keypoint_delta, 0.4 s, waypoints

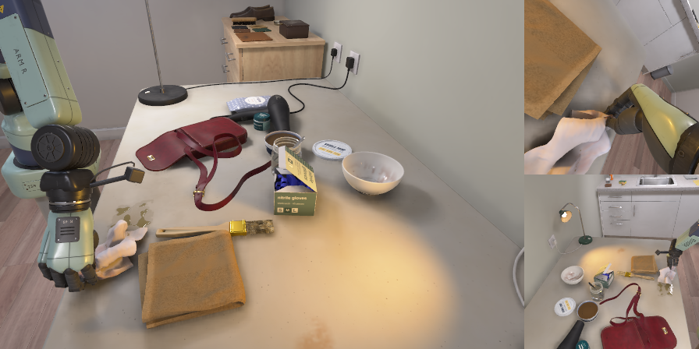R -313 475 376, -17 98 12, 22 16 -96, 0, tips 15 40 125, 22 52 126, 4 51 125, -13 47 121, -27 49 109. Camera 497, 0 56 83, 100 0 0

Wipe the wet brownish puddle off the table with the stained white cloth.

R498499519t502520492i498487495m500496498r500500500l500500500
